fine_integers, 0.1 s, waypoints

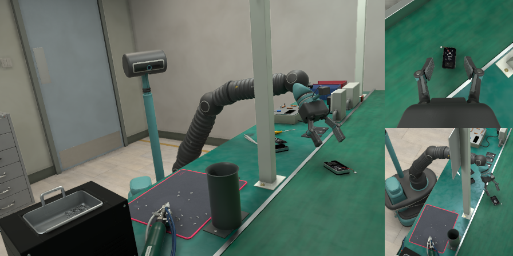R 428 -638 835, 4 -71 -70, -100 -5 0, 67. Camera -116 -1388 1156, 17 95 -27, 97 -20 -11
42826,-63828,83507,18055,-17176,7557,6719

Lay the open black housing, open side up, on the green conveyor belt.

42698,-61940,86414,18072,-17190,7514,6720
